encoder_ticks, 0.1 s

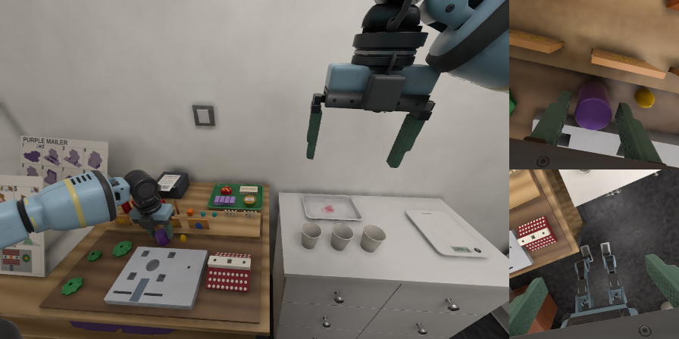R joints 127 18 -72 85 -69 115 -105, 426 -73 441, 0 0 -100, 0 -100 0, 110. L joints 87 62 -85 90 82 -78 37, 483 413 52, 1 0 -100, 15 -99 0, 50. Torso joints 486. Base. Camera 141 19 580, 82 18 -54, 21 -98 0
3493,2256,1229,3016,1261,3359,854,110,3038,2755,1076,3076,2975,1157,2472,50,486,0,0,2048

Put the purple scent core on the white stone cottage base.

3493,2256,1228,3016,1261,3359,854,110,3038,2756,1076,3076,2975,1157,2472,28,486,0,0,2048
